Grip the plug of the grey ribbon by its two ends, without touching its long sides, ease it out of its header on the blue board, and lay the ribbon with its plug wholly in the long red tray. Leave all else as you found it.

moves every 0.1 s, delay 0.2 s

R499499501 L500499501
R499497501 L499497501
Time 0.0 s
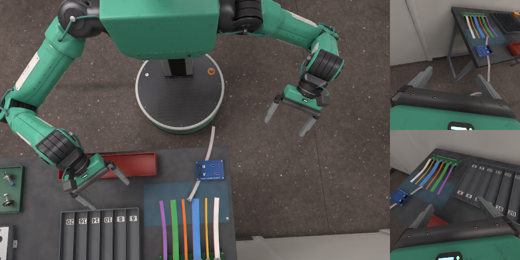C579 R434687235543568440420498440110e344701306 L570689287469568434407493537110e623716380

R499492501e501493500 L499492501e500492500
R500485501e501486500 L499485501e500485500
R500478501e500479500 L500478501e500478500
R500473501e501476498 L500473501e503474498
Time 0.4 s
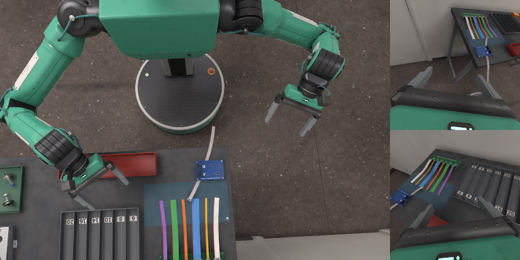C579 R434683235543568440420498440110e344697306 L570686287469568434407493537110e623712380

R499471501e501475497 L500471501e503472497
R499475501e501478499 L499475501e502475499
R500476501e501478499 L499476501e501477499
R500478501e500478500 L499477501e500478500
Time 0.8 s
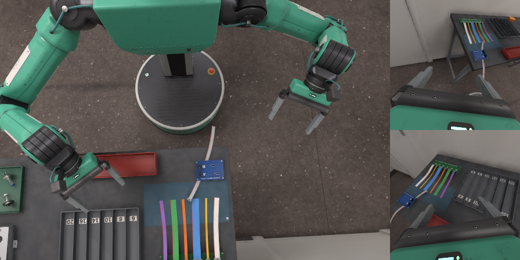C579 R434672235543568440420498440110e344687305 L570675287469568434407493537110e624702379

R500477501e500478500 L500477501e500477500
R499477501e500478500 L500477501e500477500
R499476501e500478500 L500477501e501477500
R499478501e500479500 L499478501e500478500
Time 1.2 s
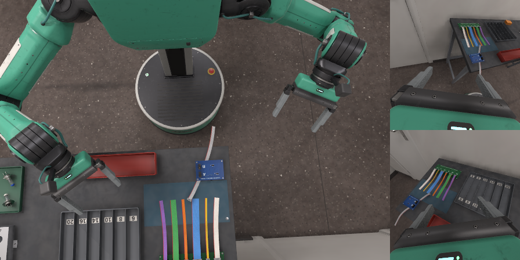C579 R434663235543568440420498440110e344678305 L570665287469568434407493537110e624692379

R500480501e500480501 L499479501e499479501
R500484501e499482503 L499483501e497483503
R499490501e499489502 L500490502e498490503
hold
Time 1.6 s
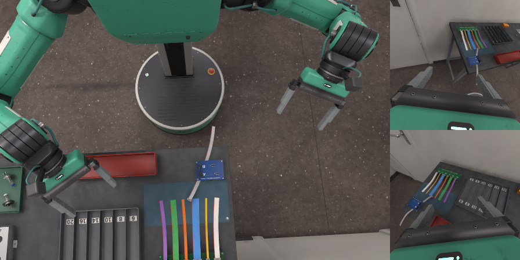C579 R434654235543568440420498440110e344669306 L570657287469568434407493537110e623684380

hold
R500498501
hold
hold
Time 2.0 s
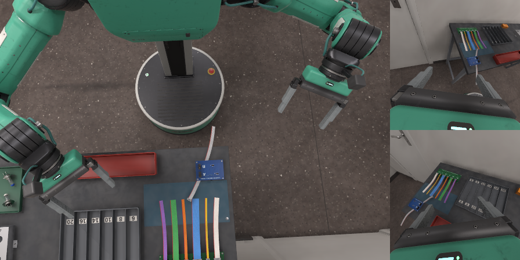C579 R434654235543568440420498440110e344668306 L570656287469568434407493537110e623683380

R480499500 L487509485499502500460
R460499498 L474519470497503500460
R450499497 L465524465497503500460
R450500497 L462524469497503500470e503494473
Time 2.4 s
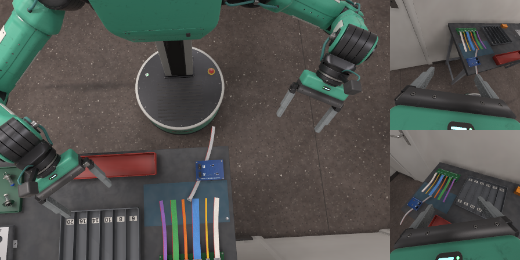C579 R427654235543568440420498440110e338667312 L565661280467567434408494539080e625681377

R452499497 L460525473497504500500e496506468
R453499498 L458525477496504500500e486520465
R453499498 L456525480496504500500
R452499498 L455525481496505500500
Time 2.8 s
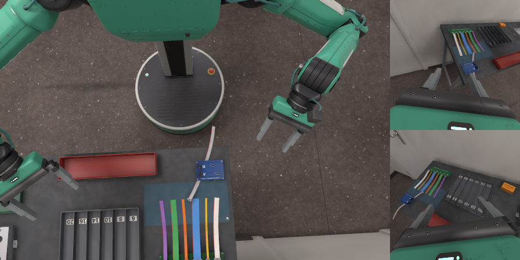C579 R407654234543568440420498440110e328662326 L549671269464565433410495543050e623683365

R452499498 L454525483496505500500
R452500497 L454525484496504500500
R452499497 L454526483496504500500
R453499498 L456527482496505500500
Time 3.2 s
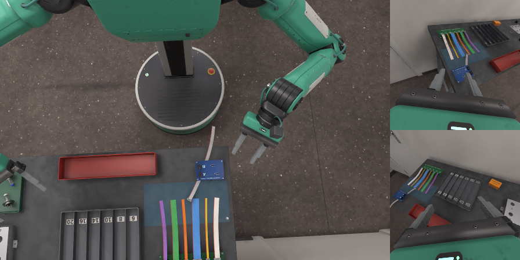C579 R386654233543568440420498440110e320656339 L530682261460561432413498549050e611696353

R453499498 L459527482
R456499498 L463527481498502500500
R472499499 L468527479
L475526480499502501500
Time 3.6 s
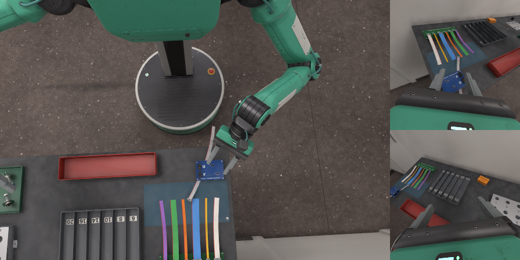C579 R365654232543568440420498440110e316649348 L510695252456558431416500554050e596708346

L485518486
L494509493
L499502499499500500500
hold
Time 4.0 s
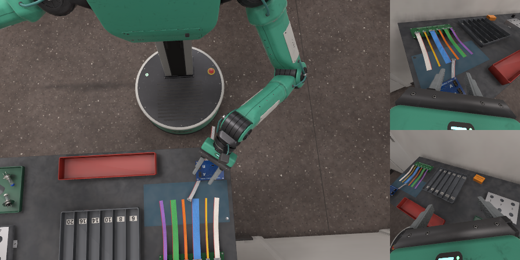C579 R364654231543568440420498440110e316648349 L504702247455558432416500555050e589712343

L501499501
hold
hold
hold
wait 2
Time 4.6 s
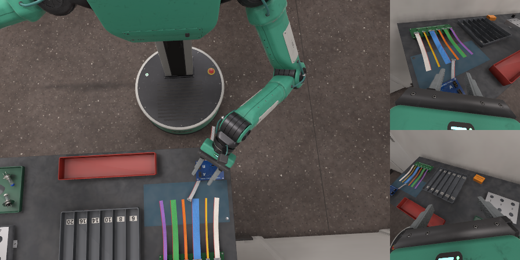C579 R364654232543568440420498440110e316648349 L504702247455557431416500555050e588712343

R501498502
R502498503 L502498502
hold
R501498502
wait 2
L494505489500499500476
